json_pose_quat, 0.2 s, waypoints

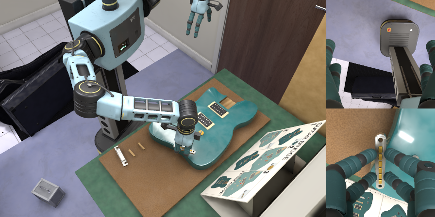R 550 -256 112, 0 -1 -100, -21 98 -1, 8, tips 19 -12 131, 19 12 131, -19 12 131, -19 -13 131. L 350 216 300, 0 0 -100, 0 -100 0, 112, tips 19 66 131, 19 -66 131, -19 -66 131, -19 66 131. Base. Camera 765 -709 1016, -34 50 -80, 85 53 -3
{"right": {"position": [0.550, -0.256, 0.112], "rotation": [0.002, -0.106, 0.994, -0.004], "gripper": 0.008, "thumb": [0.019, -0.012, 0.131], "index": [0.019, 0.012, 0.131], "middle": [-0.019, 0.012, 0.131], "ring": [-0.019, -0.013, 0.131]}, "left": {"position": [0.350, 0.216, 0.300], "rotation": [0.000, 1.000, 0.001, -0.001], "gripper": 0.112, "thumb": [0.019, 0.066, 0.131], "index": [0.019, -0.066, 0.131], "middle": [-0.019, -0.066, 0.131], "ring": [-0.019, 0.066, 0.131]}, "base": [0.000, 0.000, 0.000]}

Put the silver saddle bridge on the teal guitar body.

{"right": {"position": [0.538, -0.188, 0.111], "rotation": [-0.001, 0.025, 1.000, 0.000], "gripper": 0.000, "thumb": [0.019, -0.003, 0.127], "index": [0.019, -0.004, 0.124], "middle": [-0.019, -0.004, 0.124], "ring": [-0.019, 0.002, 0.124]}, "left": {"position": [0.350, 0.217, 0.300], "rotation": [0.001, 1.000, 0.001, -0.001]}}
